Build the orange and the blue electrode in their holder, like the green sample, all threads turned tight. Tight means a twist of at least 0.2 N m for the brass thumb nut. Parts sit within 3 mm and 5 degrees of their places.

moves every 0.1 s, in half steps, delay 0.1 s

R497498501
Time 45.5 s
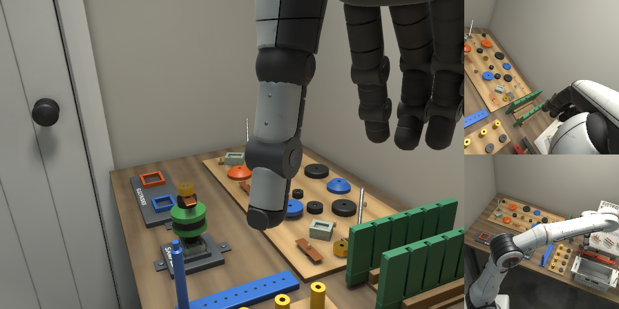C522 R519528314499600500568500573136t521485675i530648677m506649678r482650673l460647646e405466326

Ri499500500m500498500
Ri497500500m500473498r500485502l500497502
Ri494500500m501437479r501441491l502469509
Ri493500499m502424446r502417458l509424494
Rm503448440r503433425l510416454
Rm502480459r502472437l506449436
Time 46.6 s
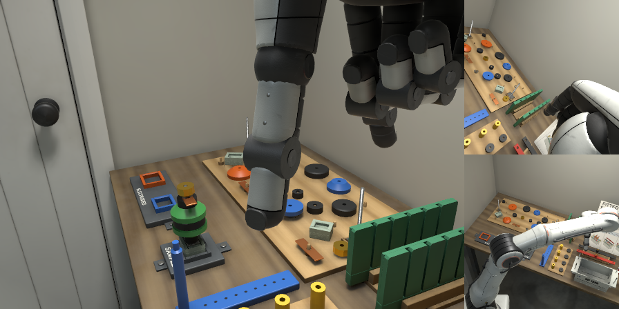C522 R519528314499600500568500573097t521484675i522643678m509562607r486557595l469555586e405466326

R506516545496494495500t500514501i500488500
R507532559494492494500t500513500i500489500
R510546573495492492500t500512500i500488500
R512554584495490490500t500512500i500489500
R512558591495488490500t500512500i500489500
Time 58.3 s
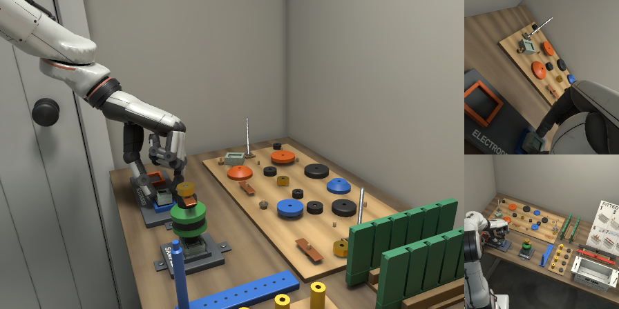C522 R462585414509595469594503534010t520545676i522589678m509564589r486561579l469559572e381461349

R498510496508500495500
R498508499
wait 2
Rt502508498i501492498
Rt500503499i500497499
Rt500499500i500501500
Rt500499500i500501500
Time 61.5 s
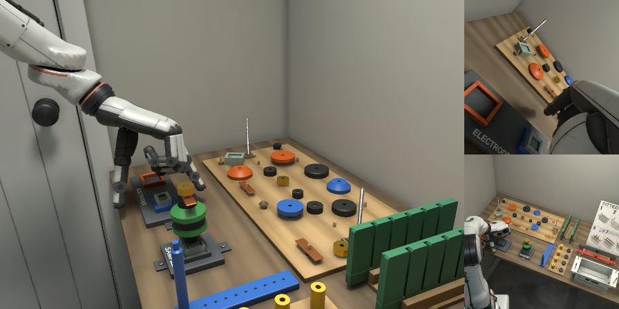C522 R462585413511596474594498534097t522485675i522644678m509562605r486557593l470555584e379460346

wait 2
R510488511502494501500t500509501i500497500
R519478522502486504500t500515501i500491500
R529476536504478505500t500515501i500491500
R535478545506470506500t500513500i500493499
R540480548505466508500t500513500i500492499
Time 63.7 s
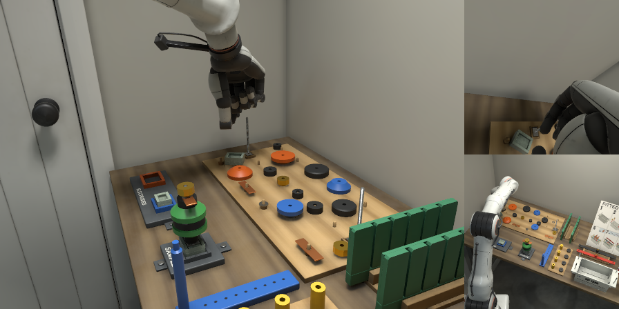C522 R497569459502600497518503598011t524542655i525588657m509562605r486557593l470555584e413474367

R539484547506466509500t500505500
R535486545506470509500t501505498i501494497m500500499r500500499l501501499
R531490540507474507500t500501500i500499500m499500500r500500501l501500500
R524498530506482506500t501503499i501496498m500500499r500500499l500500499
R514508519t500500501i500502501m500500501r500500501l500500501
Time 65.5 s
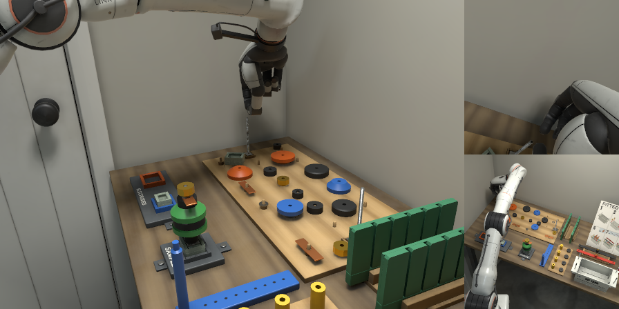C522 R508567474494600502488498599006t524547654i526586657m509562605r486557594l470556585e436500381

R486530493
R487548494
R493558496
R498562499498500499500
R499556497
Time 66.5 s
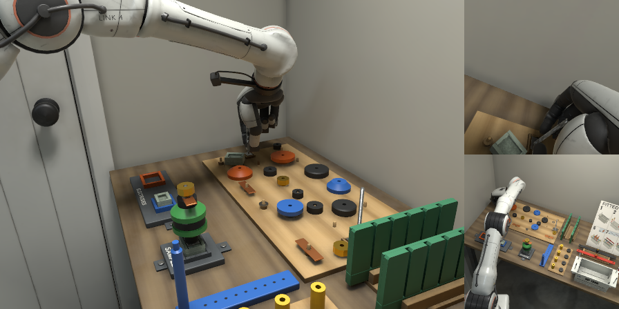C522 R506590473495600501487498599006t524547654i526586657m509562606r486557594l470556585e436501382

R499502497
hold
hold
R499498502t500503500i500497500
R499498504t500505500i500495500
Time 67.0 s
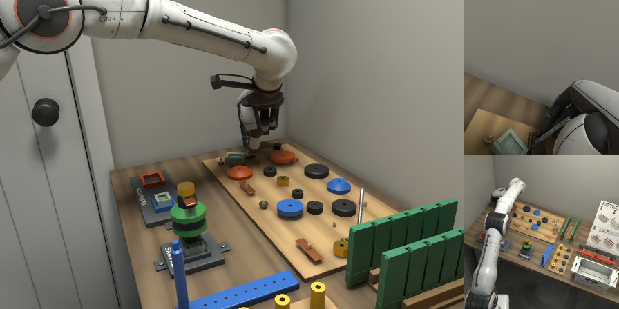C522 R506591473495600501487498599006t524547654i526586657m509562606r486557594l470556585e437502382

Rt500505500i500495500
Ri501495500
Rt500503500i501495500
Rt500503500i501495500
Rt500503500i500495500
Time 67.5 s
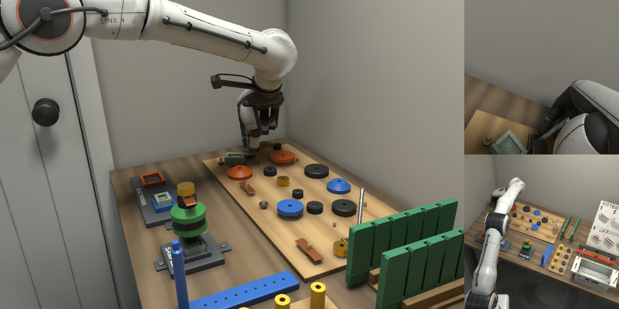C522 R506591474495600501487498599000t524553655i526578657m509562605r486557594l470556585e437502382

Rt500500499i500499499r500500499
Rt500502498i500497497m500500497r500500497l500500498
Rt501503498i501496497m500499495r500500496l501500496
Rr500500496l501501496
Rt501504499m500500495r500500496l501501496
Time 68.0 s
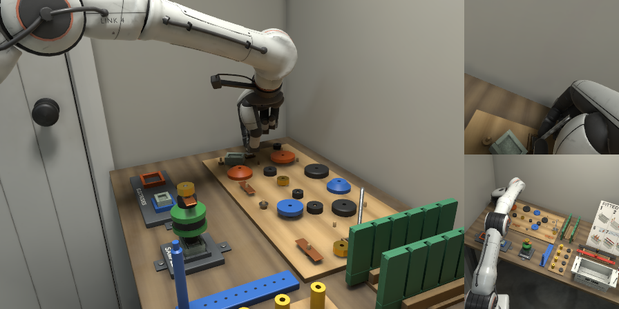C522 R506591474495600501487498599000t524554654i527576656m509561602r486557591l470556582e437502382

Rm500500495r500500496l501501496
Rm500500496r500501496
Rm500500496r500501496l500501497
Rm500500496r499501496l500501497
Rm500500496r499501496l500501497
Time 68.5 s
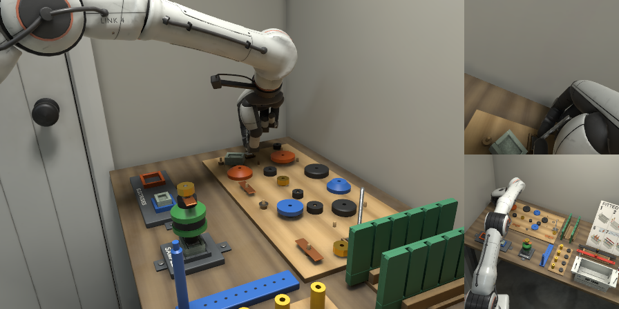C522 R506591474495600501487498599000t525554654i527576656m509561595r486558585l470557577e437502382

Rm500501496r499501497l500501497
hold
Rm500502498r500502498
R498496499
R498490499
R498480499
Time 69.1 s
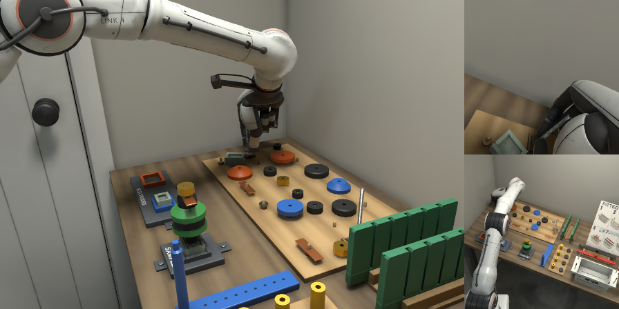C522 R506591474495600501487498599000t525554654i527576656m509563589r486560580l469559573e437502382

R498468499
R497462493
R485460476500502500500
R471462453499502502500
R456472428499502502500
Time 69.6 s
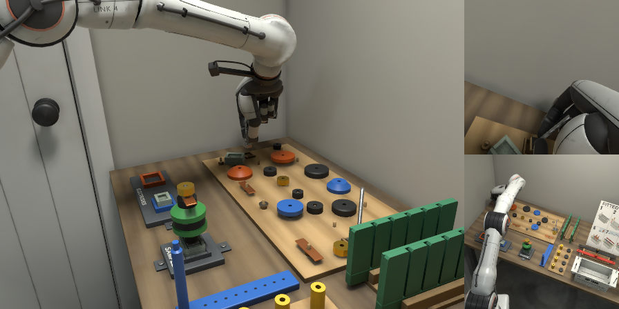C522 R505583472495600501487498599000t525554654i527576656m509563589r486560580l469559573e434497380

R449486414499504502500
R440490406498504503500
R440490406498504503500
R441492404495504504500
R444492403495504504500
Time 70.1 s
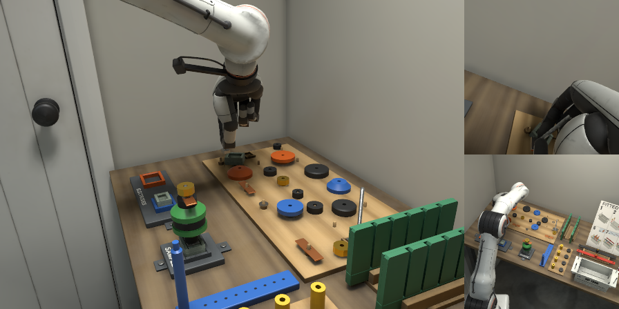C522 R491578449495600502491498600000t525554654i527576656m509563589r486560580l469559573e420477366

R443492405495504504500
R443492408
R450494419497502505500
R456494428497502505500
R463496440496502502500
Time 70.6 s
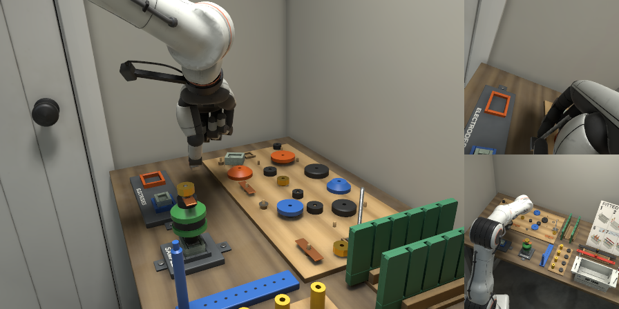C522 R478577427494600500495499600000t525554654i527576656m509563589r486560580l469559573e404466353

R470498451496502502500
R479506467
R488512478
R497510491
hold
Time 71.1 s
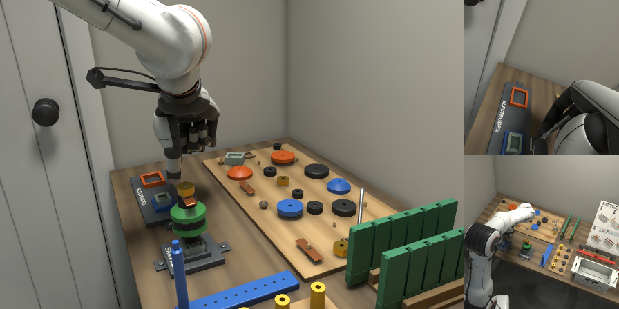C522 R469578413492600499497500600000t525554654i527576656m509563589r486560580l469559573e397463348

hold
hold
R484508502494498506500
R473518504489496510500
R471520507489496510500
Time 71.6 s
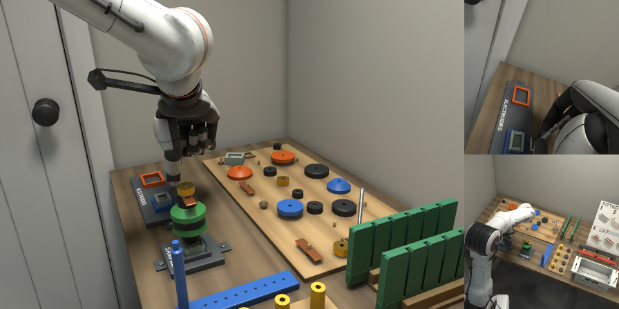C522 R468579413490599497496503600000t525554654i527576656m509563589r486560580l469559573e398463348

R477518506490498508500
R484516502494498506500
R491512499498498503500
R496506499499500502500
hold
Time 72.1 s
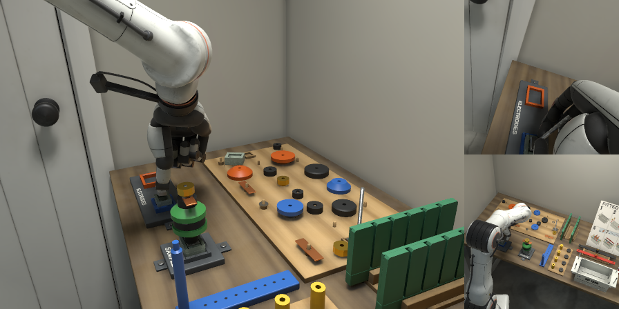C522 R463584414484598489493510599000t525554654i527576656m509563589r486560580l469559573e400465351

hold
hold
R501500498
R501502498
R500504500
R500502500
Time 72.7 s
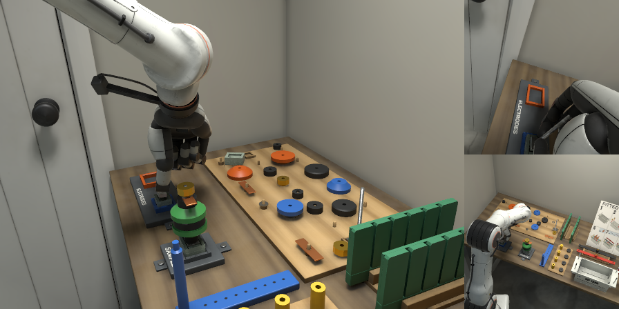C522 R463585414484598489493510599000t525554654i527576656m509563589r486560580l469559573e401465351

R500500500501500498500
R500498500505500496500
R498500499512500493500
R494500494519500489500
R492502490523500486500
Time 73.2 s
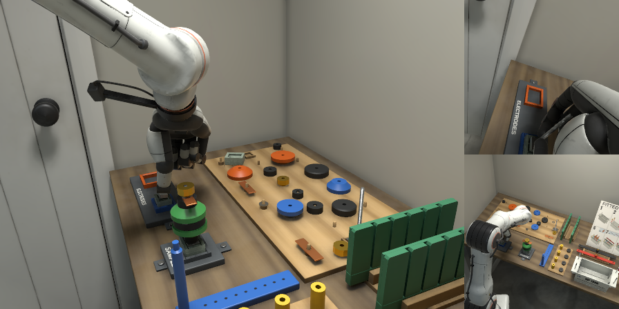C522 R463585415487599495493504600000t525554654i527576656m509563589r486560580l469559573e400464350

R495504490522500485500
R498506492514500490500
R498504496
R498504499
hold
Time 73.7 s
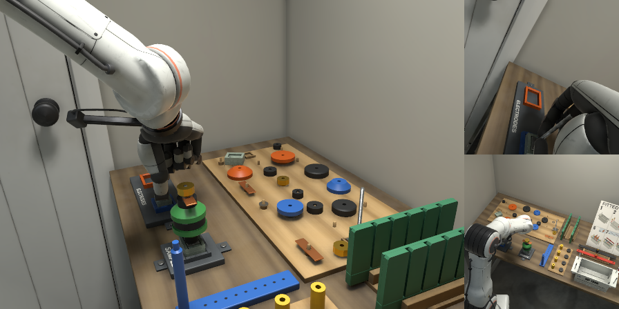C522 R463586414496600508493492599000t525554654i527576656m509563589r486560580l469559573e396463347

hold
R498508499
R498516499
R497520498
R497520498
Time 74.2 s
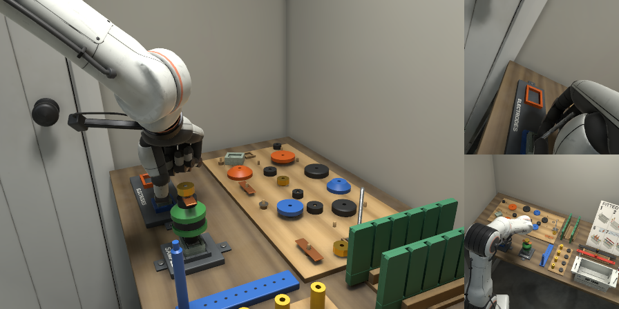C522 R463588414496600508493492599000t525554654i527576656m509563589r486560580l469559573e397463347

R498520499
R498524499500500500500
R498528499
R498534499
R498534499
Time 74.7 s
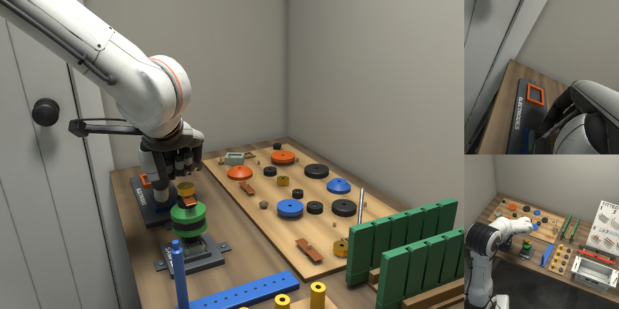C522 R463590414496600508494491599000t525554652i527577654m509563589r486560580l469559573e398463348

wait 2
R498524499t500502501i500498501
R497514498t500500501i500499500
R497506498t500499500i500501500
R498498499t500498500i500502500
R498494499t500497500i500502500
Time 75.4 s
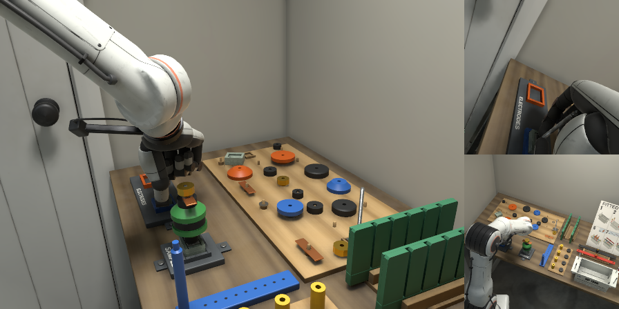C522 R463590414496600508493492599000t525554651i527577654m509563589r486560580l469559573e398464348

Rt500497500i500502500
hold
Rt500499501i499504501m500499505r500499502l500499502
Rt500498502i499505501m500498510r500499505l501496504
Rt500498503i499504502m500498510r500499505l501498507
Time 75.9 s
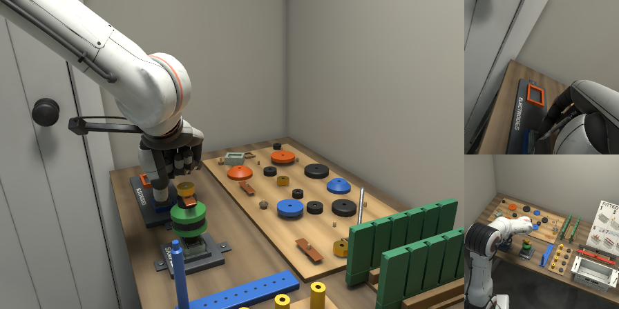C522 R462589414496600508493492599000t525551651i527580654m509563589r486560580l469559573e397463347

R500496500t500496502i499504501m500500509r500498509l501499504
R503482499t500492501i499508501m500500503l500500503
R509466504t499488501i498511500m500500503r500499506l500500502
R529462514500502500500t499491501m499500503l500500502
R552470529498506499500i499504500r500500502l501500502
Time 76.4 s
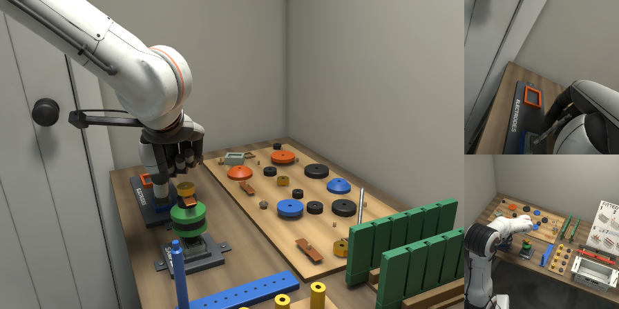C522 R463586414496600508493492599014t524541654i525592656m509561602r486557591l469556580e396463347

R572484540498508499500t500499500l501500502
R582492546498512499500l501500503
R580498557497512498500
R573498567498512496500
R560496580498514496500
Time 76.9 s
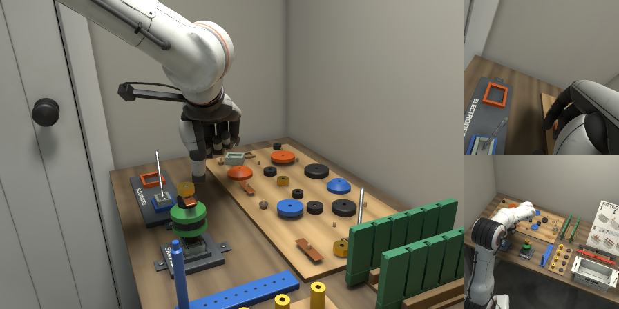C522 R482581425496600505502495600021t524537655i524596656m508561605r486557593l470556584e407467353

R550496588499514494500
R538496587499512494500
R533496584501512496500
R528496578501510496500
R526498567501508496500
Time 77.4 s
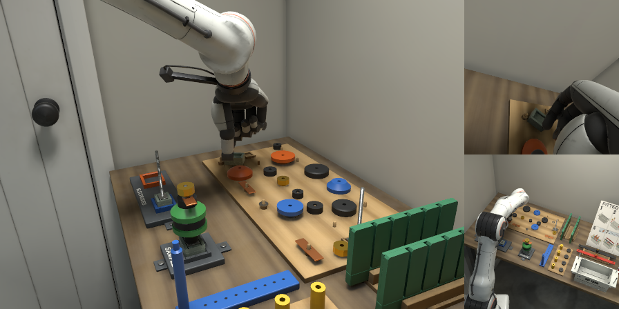C522 R496581448498600502513498599021t524537655i524596656m508561605r486557593l470556584e417475364

R522500557501508496500
R518504545501508496500
R509508530
R505510518
R501508506
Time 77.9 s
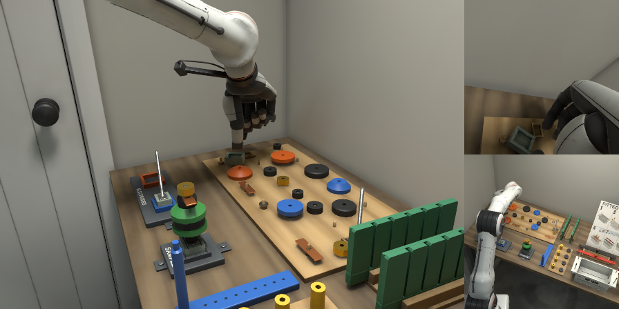C522 R502582462500600501519500598021t524537655i524596656m508561605r486557593l470556584e422481372

hold
hold
R488508500
R478520500502500501500
R476528501
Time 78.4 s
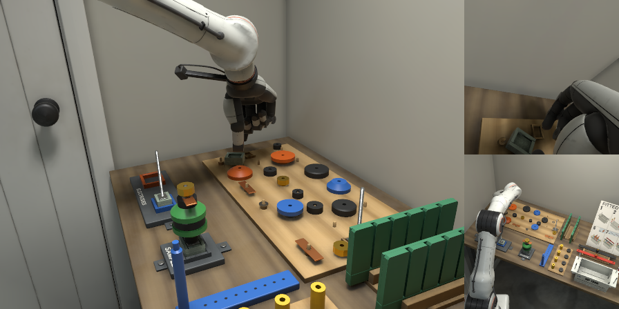C522 R501584463501600501519499598021t524537655i524596656m508561605r486557593l470556584e422481373

R484528499
R491526499
R497518498
R498508499
hold
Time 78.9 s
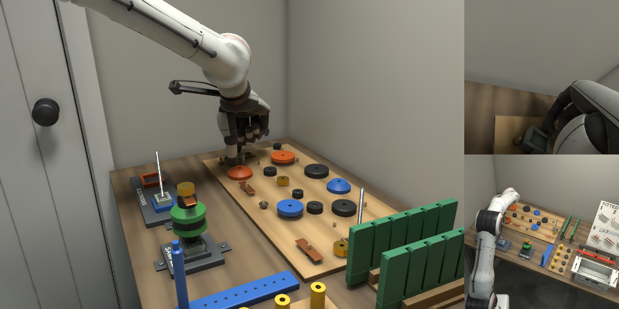C522 R498591464500600502519498598021t524537655i524596656m508561605r486557593l470556584e422482373

hold
R499498497
Rt500503500i500498500
Rt501505500i501495500
hold
Ri500495500
Rt500497500i499500500
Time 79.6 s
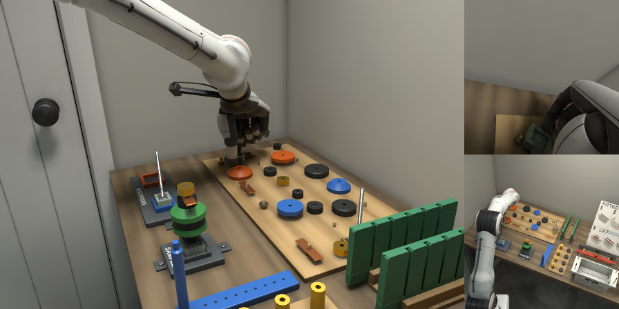C522 R498592464500600502519498598015t524541655i525593656m508561605r486557593l470556584e422482374

Rt500499499i500498499m500500499r500500499l500500499
Rt500502498i501496498m501500496r500500496l500500496
Rt500506498i501493498m501500495l501500496
Rm500500495r500500496l501501496
Rm500500495r500500496l501501496
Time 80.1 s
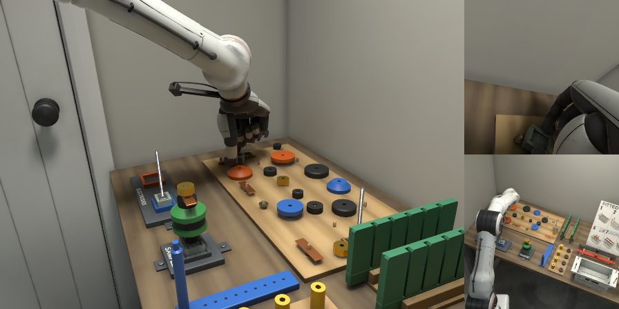C522 R498592464500600502519498598014t524540654i525590656m509561601r486557590l470556581e422482374

Rt501506499m500500496r500500496
Ri501495498m500500496r500501496l500501497
Rt501507498i501494498m500500496r499501496l500501497
Rm500500496r499501496l500501497
Rm500501496r499501497l500501497
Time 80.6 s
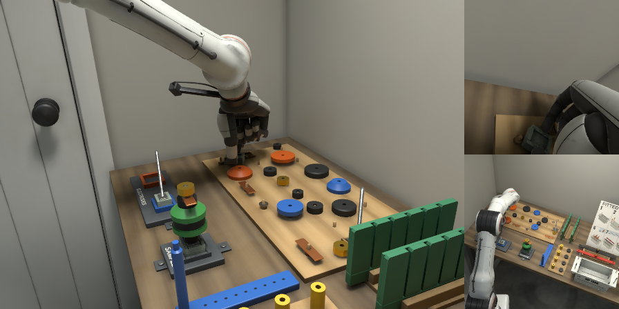C522 R498592464500600502519498598013t524541654i525590656m509561593r486557583l470558575e422482374

hold
Rm500502498r500502498l500501499
R498498499
R498490499
R498482499r499502499
R499470497501498498500
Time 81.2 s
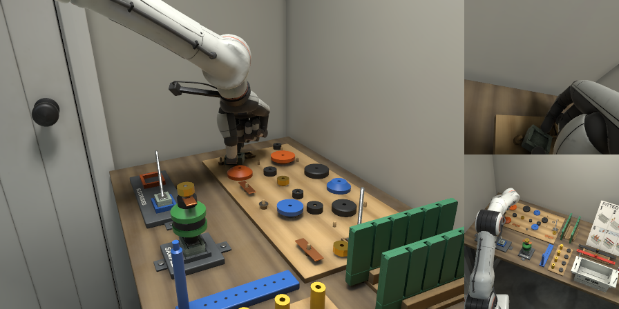C522 R498591464500600502519498598015t524541655i525590656m509564589r486559580l469559573e422482373

R496464495501500498500
R484460487500508500500
R468464476499516502500
R456472469500526500500
R449488464500532500500
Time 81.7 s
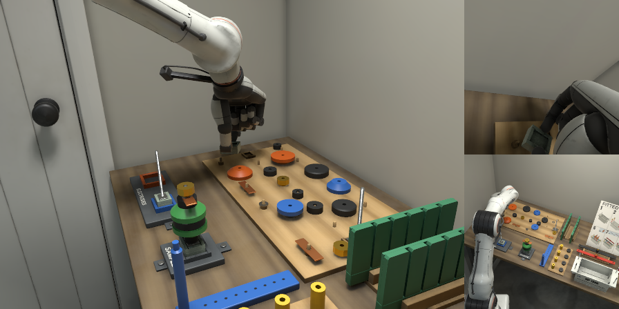C522 R494583461500600502525498597015t524541655i525590656m509564589r485561579l469559572e415476369

R448496463500534500500
R448496463500534500500
R451496465499532502500
R456496469499530502500
R460498469497528501500
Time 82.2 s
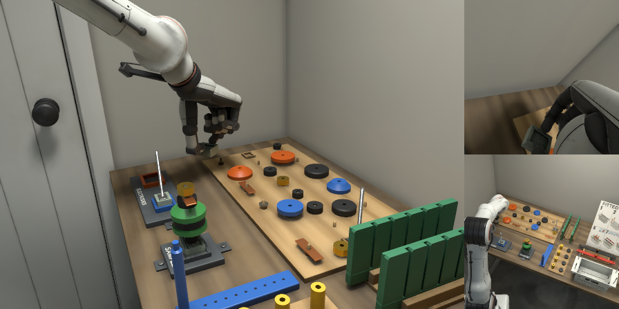C522 R481581452501600503554497584015t524541655i525590656m509564589r485561579l469559572e399466360

R461498472497524501500
R464498474497522501500
R468498476499522502500
R467496478499522502500
R467496478497522501500
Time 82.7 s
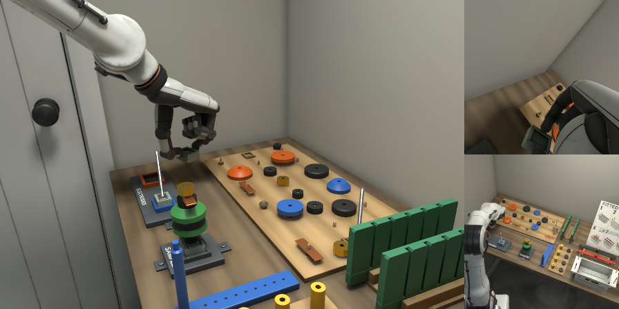C522 R471580444501600503572498569015t524541655i525590656m509564589r485561579l469559572e388462353

R466496475497522501500
R462498470499526502500
R456498469499530502500
R456498469498530499500
R459500471498526499500
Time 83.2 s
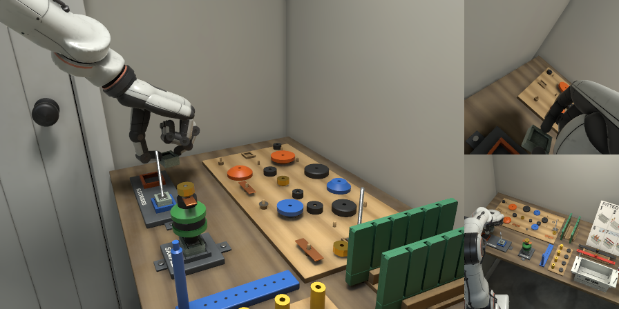C522 R461580437501600502587498550015t524541655i525590656m509564589r485561579l469559572e380460346

R471508479499516502500
R483514486
R493512493
R497506498497500501500
hold
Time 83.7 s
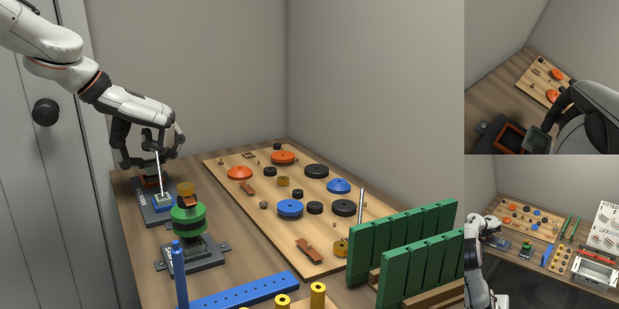C522 R454581432501600502592498538015t524541655i525590656m509564589r485561579l469559572e377460342

hold
R499498497
hold
R499502502502500504500
R496508517504502512500
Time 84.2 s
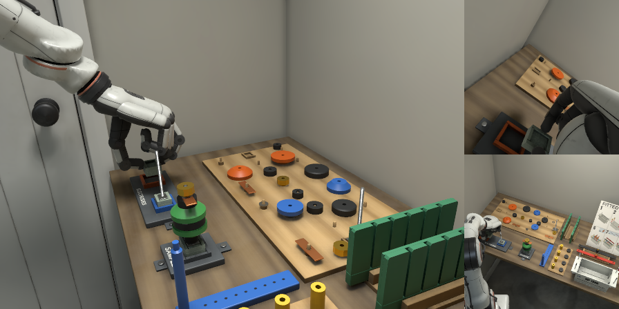C522 R454582432501600501592498538015t524541655i525590656m509564589r485561579l469559572e377460342

R494514527505502518500
R493516529507500519500
R495516523506500516500
R497514512505500510500
R498510506
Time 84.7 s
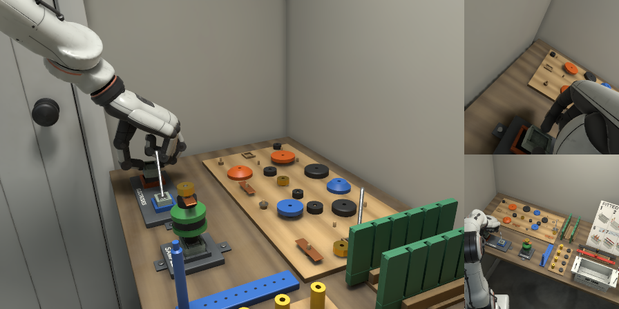C522 R452586439487599506592510537015t524541655i525590656m509564589r485561579l469559572e381461348

hold
hold
hold
R499500497
R499504497
R500506500
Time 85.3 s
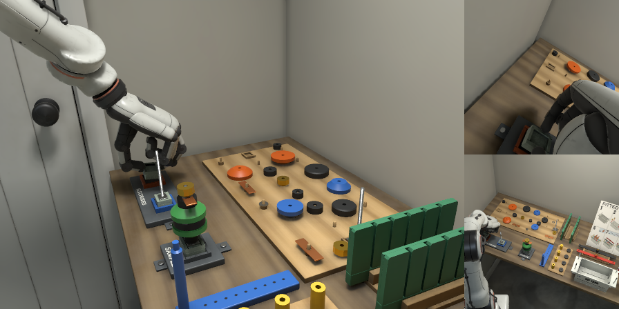C522 R451587439486599507592511537015t524541655i525590656m509564589r485561579l469559572e382461349

R500504500
R501502498
R503500495
R503502495499500494500
R497504498497500486500
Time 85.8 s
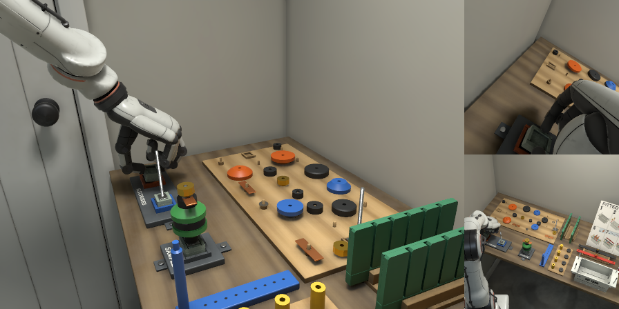C522 R452588439486599507592511537015t524541655i525590656m509564589r485561579l469559572e383461350

R493506500495500482500
R493508500493502481500
R494508501495500485500
R496510499498500492500
R498510499
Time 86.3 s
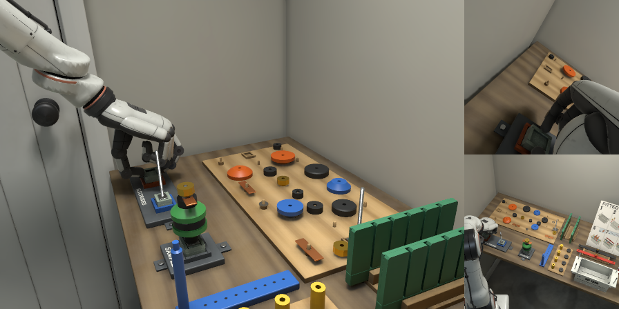C522 R451590439500600503593499537015t525541655i525590656m509564589r485561579l469559572e382461351

hold
hold
R501500498
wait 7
Rt501506498i501496498
Rt500502499i500498499
Rt500499500i500501500r501500500l499500500
R499502497
Rt500498500i500502500
Rt500497500i500503500
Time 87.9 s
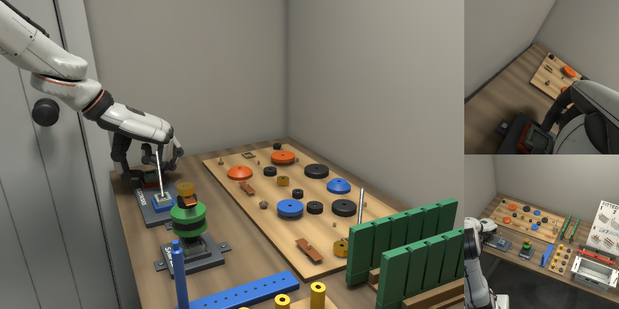C522 R451591439501600502593498537016t524540654i525591656m509564589r486561579l468559572e382461352

Rt499496500i499504500r499500500l501500500
hold
Rt500499500i500502500m500499505r499499502l501500502
Rt500501500i500501500m500498510r500499505l502496505
Rm500498510r501496507l502496506
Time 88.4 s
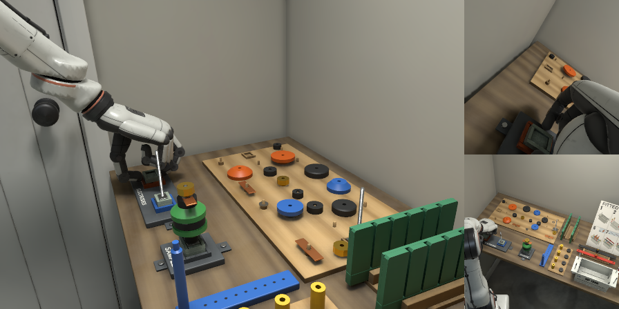C522 R451592439501600502593498537022t524536654i524596656m509563593r485560581l468559574e382461352

Rm500500508r500498509l501498507
R500496500m500500506
R500492500r500501505l500501504
R499486497m500500502r500500503l501500503
R499488497
